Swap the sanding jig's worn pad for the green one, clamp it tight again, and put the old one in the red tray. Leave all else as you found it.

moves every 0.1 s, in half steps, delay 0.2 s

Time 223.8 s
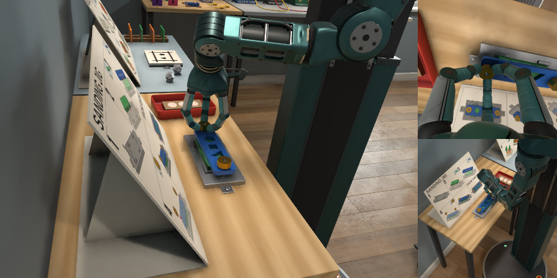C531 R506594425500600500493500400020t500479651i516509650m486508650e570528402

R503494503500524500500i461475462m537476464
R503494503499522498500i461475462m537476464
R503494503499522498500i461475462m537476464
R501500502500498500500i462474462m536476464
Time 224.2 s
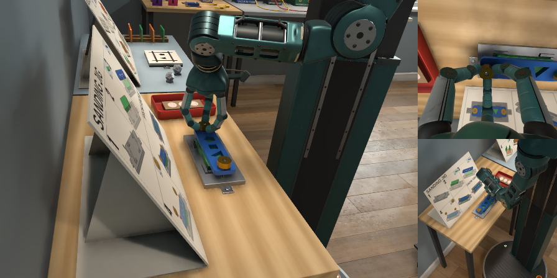C531 R506594425500600500479500402020t500479651i516509650m486508650e568528402

Rt500538473i462474462m536476464
Ri462474462m536476465
Ri462474462m536476465
Ri462474462m536476465
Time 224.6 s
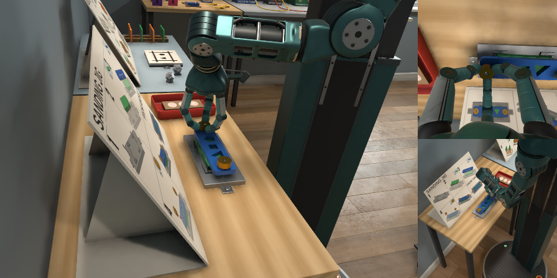C531 R506594425500600501479501402020t500479651i516509650m486508650e567527402

Rt500532480i467478472m530480474
R505496503498500501500t500513494i486490492m513491492
R507496505497496500500t500499500i500500501m500500501
R507496505t500499500i501500500m499500500
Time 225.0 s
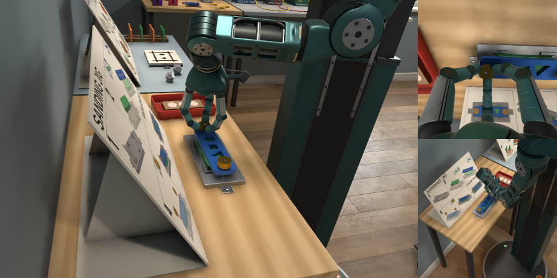C531 R506594425500600501478500402020t500479651i516509650m486508650e567527403

Rt500499500i501500500m499500499
Rt500498500i501500499m499500499
Rt500495500i504502499m496502499
Rt500493500i507504500m491505500
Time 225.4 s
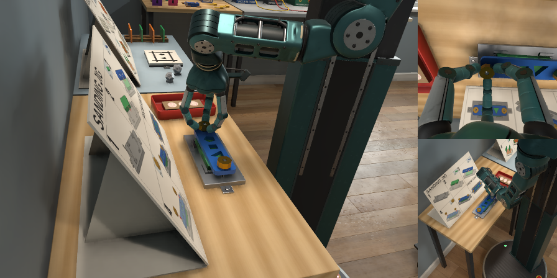C531 R506594426500600499480499402026t500477652i519511652m483510651e568528403

Rt500495501i508505501m490506501
Ri505503501m493504501
R502498499t500498501
R502484499t500499500m500500501
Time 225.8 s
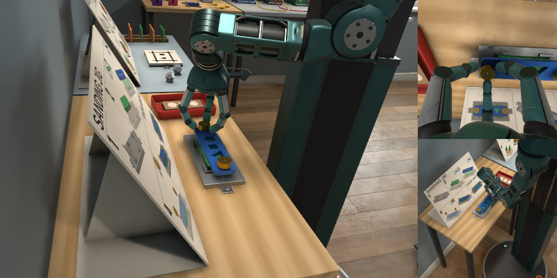C531 R506594426500600499480499402041t500470652i525514651m475514651e568528403

R503466497501498502500t500501500i500500501
R505458491504488505500t500504499i498499500m502499500
R507460481506476508500t500501500i500500501m501499500
R508470475508468509500t500499500
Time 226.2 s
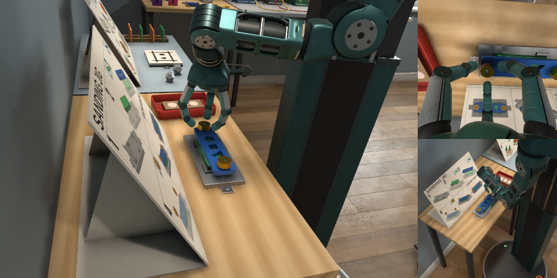C531 R507590426499600500480500402046t500469652i527515652m473516652e569528403

R508482472506466511500
R508490472505464512500
R510494474506464513500
R510494474507466512500
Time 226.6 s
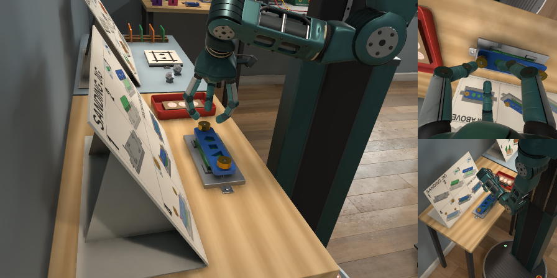C531 R508584421493600504501504400044t500470652i527515653m474515652e578530401

R510494474507466512500
R508494472506466513500
R508494472505466512500
R508496472505464509500
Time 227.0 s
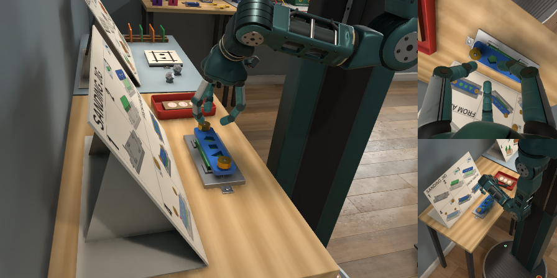C531 R509582416483598506525510404044t500470652i527515653m474515652e590531400

R508496475506464508500
R508498472507464505500
R508498472504464502500
R508500472503462497500
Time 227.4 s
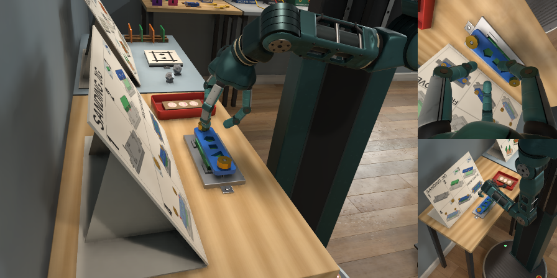C531 R511581410475597504548516414044t500470652i527515653m474515652e599530402

R507502474505462496500
R507504474503464495500
R507504474504466492500
R505504475504466489500
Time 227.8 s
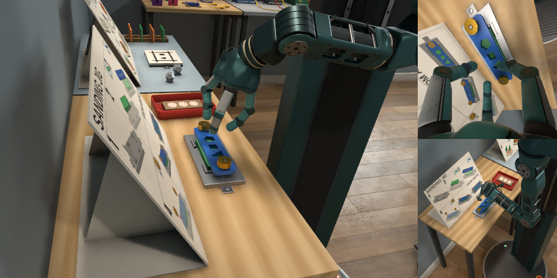C531 R513581404475597501570518431044t500470652i527515653m474515652e604530403

R505506475503466487500
R504506473503466487500
R505506472503466487500
R507506474504464489500
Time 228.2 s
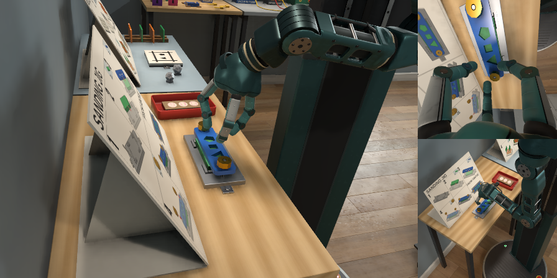C531 R514582399483598498586514451044t500470652i527515653m474515652e604530403

R508506475504464489500
R505510475504466486500
R505514475503468487500
R503528479502472490500
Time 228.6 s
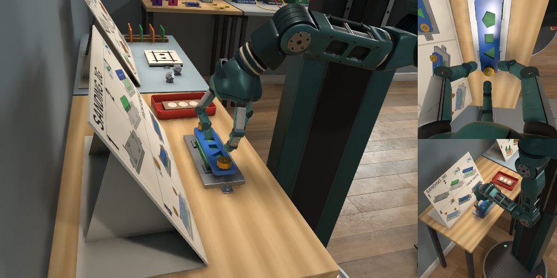C531 R516584393492600498596508475044t500470652i527515653m474515652e602530403

R504542483502478493500t500502500i497498499m502499500
R502542490502488496500t500508500i492495499m507496500
R502532496t500506499i495497498m504497499
R500516500t500515494i480489491m519489491
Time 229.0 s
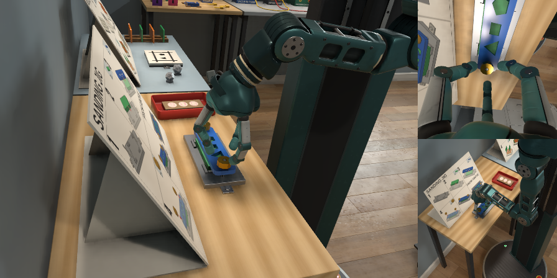C531 R517590389500600500600500495044t500470652i526515653m474515652e599530403

R501506502t500502500i498499500m502499500
Rt500497501i504502502m501500502
Rt500511496i487492494m513492494
Rt500527484i468482476m532482476
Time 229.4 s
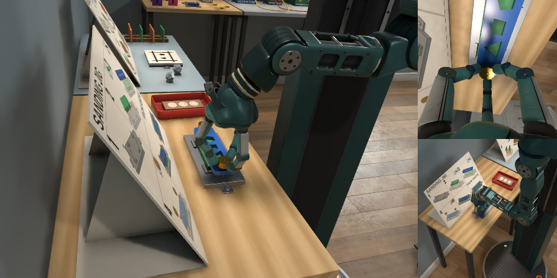C531 R517594388500600500600500497026t500477651i518510651m482510651e599530402

R500500500t500531481i464479471m535480470
Rt500526485i470483478m530483477
Rt500528483i467481473m533481473
R501498502500516500500t500532480i463479468m536479468
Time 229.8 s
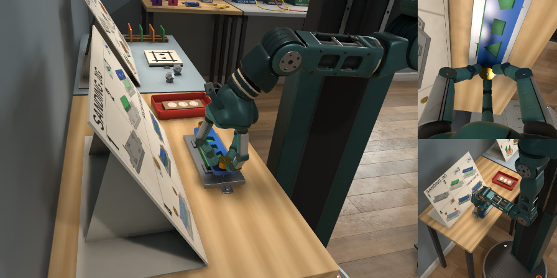C531 R517594388500600500600500497022t500479650i516509650m484509650e599530403

R501498502499550498500
R501498502499580498500t500535476i460477462m539477462
R501498502500600500500
R503498500502610499500
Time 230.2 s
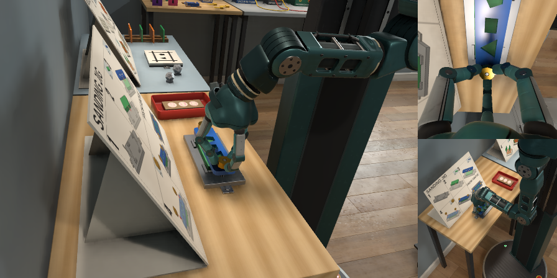C531 R517594388501600499597499475021t500480650i516509650m484509650e598530403

R504498502502614499500t500534477
R504498502502614499500
R504498502502614499500
R504498502500610497500t500528483i466480472m533481472
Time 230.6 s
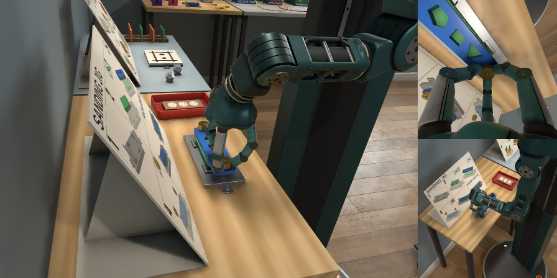C531 R517594388500600499551500414021t500480650i516509650m485509650e588531400

R506498501499576498500t500512495i485491492m515492492
R506498501499536498500t500499500i499500500m500500501
R506498501499508498500t500499500i501500500m499500500
R504500499502494499500t500498500m499501500
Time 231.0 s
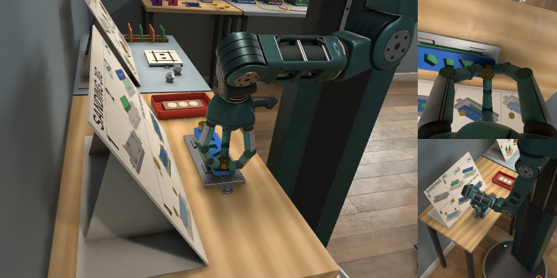C531 R516594388499600500490500400023t500480650i517510650m484509650e577529395

R502500499500458500500t500498500i501501500m500500499
R502500499500416500500t500496500i503502500m499501499
R502500499500392500500
R503500500500386500500t500499500m499501499
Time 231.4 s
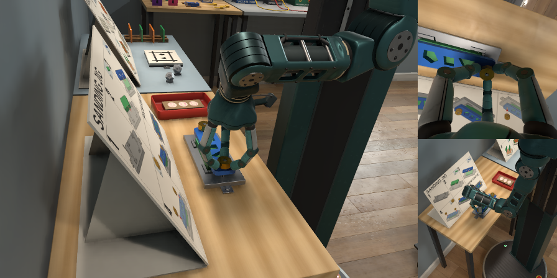C531 R517594388500600500508500400028t500476651i518511651m481511651e578530395

R501500502498386501500t500499500i503502500m497502500
R500498500498386501500t500498501i504502501m496503501
R497498500498394504500t500497501
R497498500498402504500t500497501i503502501m497502501
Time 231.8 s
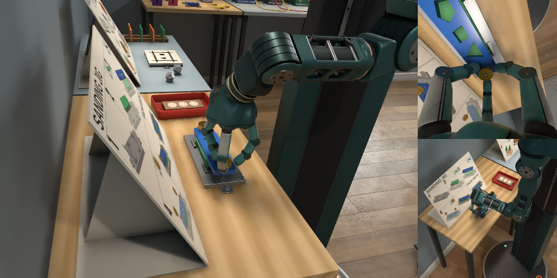C531 R517594388502600500578499437034t500474651i522513651m479512650e590531400

R498498501500424503500t500503501i497499501m502499501
R497498500500460503500t500509501i492495501m508495501
R500500500498486501500t500510501i491495501
R500500500t500509497i488493495m512493495
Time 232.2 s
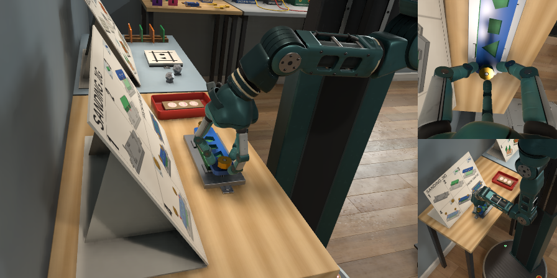C531 R517594388501600500600499494037t500473652i523514652m477513652e598530402

Rt500521487i474485481m525485482
Rt500524485i472484478m527484479
Rt500527483i469482475m530483476
R501496502500504500500t500534476i460477462m538478464
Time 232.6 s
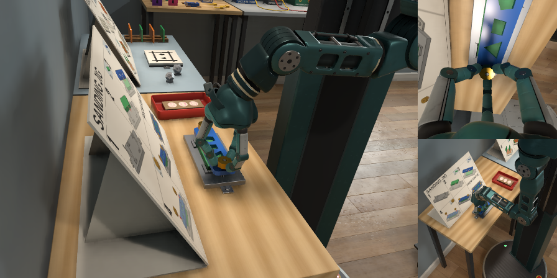C531 R517594388501600500600499497022t500479651i517510651m484509651e599530402

R501496502500512500500t500535475i460477461m538478463
R503496500500526500500
R503496500500542500500t500534476
R503496503500552500500
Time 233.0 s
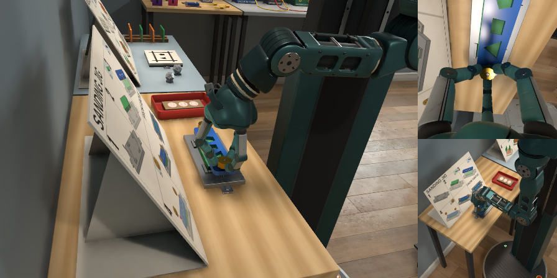C531 R517594388501600500600499492021t500480650i517510651m485509650e598530402

R504496502500558500500
R504496502500560500500
R504496502500560500500
R504496499500552500500
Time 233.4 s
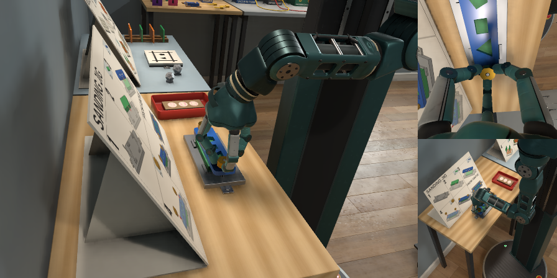C531 R517594388500600500591500458021t500480650i517510651m485509650e596531402

R502496496500538500500
R499496496500526500500t500532478i463478464m541476462
R498496494500524500500
R498496494500524500500
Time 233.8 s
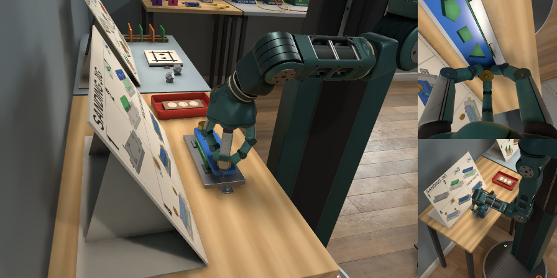C531 R517594389500600500575500433020t500482649i514508649m482511650e592531401

R498496494500524500500
R498496494500522500500
R498496494500524500500
R500500497500496500500
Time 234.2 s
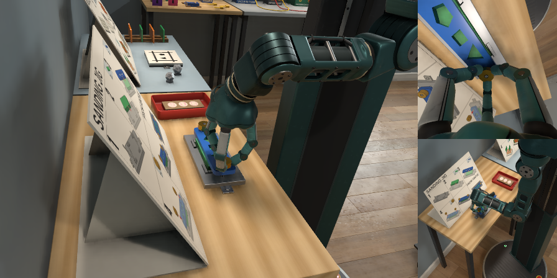C531 R517594389500600500565499424021t500482650i514508650m482511650e590531400

R500500500
Ri463480465m542475460
Ri463480465m542476461
hold
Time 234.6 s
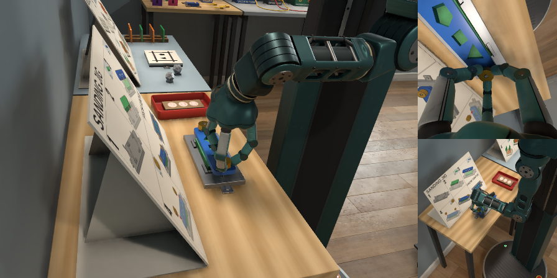C531 R517594389500600499567499426021t500481650i514508649m482511650e590531400

R500500497t500521489i475486482m529483481
R498498494502498499500t500504499i495497498m506497498
R495496494503496500500t500499500i501500500m500500501
R495498494t500499500m499500500
Rt500499499i500500499m499501500
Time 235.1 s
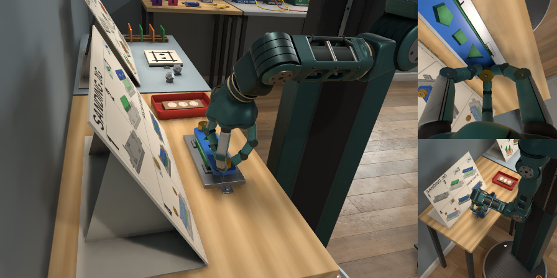C531 R517594389501600500568500426023t500480651i515509650m481511651e590531400

Rt500499499i500500499m498501499
Rt500494500i507504500m494503500
Rt500491501i509505501m494503501
Rt500492502i511506502m495503502
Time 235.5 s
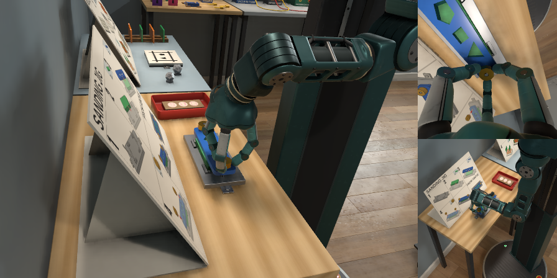C531 R517594388500600501568500427028t500477650i518510651m480512651e590531400

Ri506503501m497502501
R500488500t500493501i507504501m493504501
R500470500498500501500t500493500i505503500m493504500
R508448501497500505500t500495500
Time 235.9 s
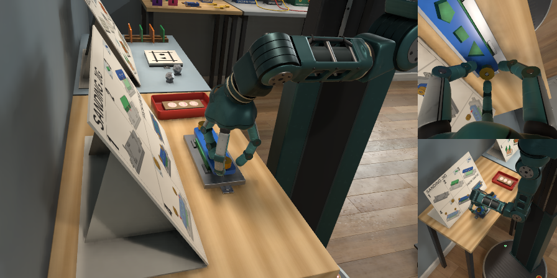C531 R517594388500600501568500427046t500468652i528516652m474515652e589531400

R521432503496500514500m497502500
R534432506497500521500
R542442507496500529500
R543452508496500532500
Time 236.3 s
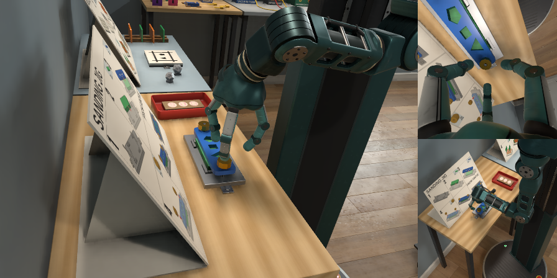C531 R519582388493600499568504427059t500462652i532519652m467519652e594531402

R542458507494500531500
R532468504496500524500
R521478503497500518500
R510488502
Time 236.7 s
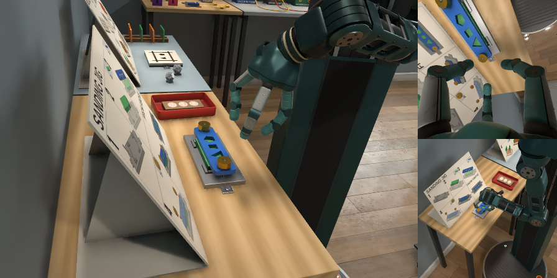C531 R527572390472596495566516426059t500462652i533519652m467519652e610528412

hold
R502500499500500500500
hold
hold
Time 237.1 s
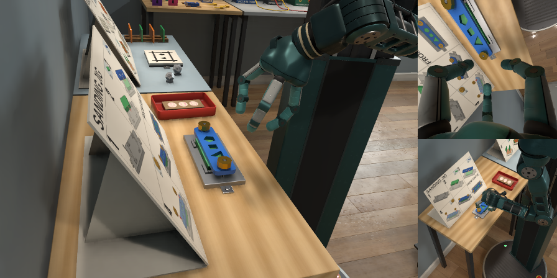C531 R529570390466594494565519426059t500462652i533519652m467519652e615526417

hold
hold
hold
R500502500
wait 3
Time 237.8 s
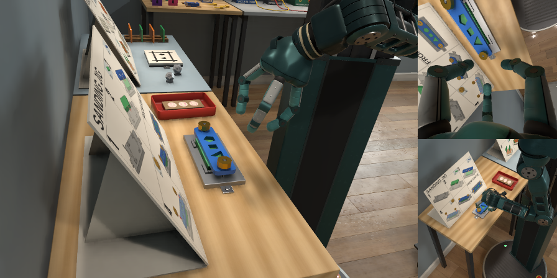C531 R529570390466594494565519426059t500462652i533519652m467519652e615526417

hold
hold
hold
hold
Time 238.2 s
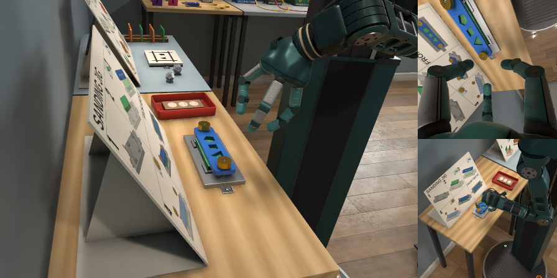C531 R529570390466594494565519426059t500462652i533519652m467519652e615526417

hold
hold
hold
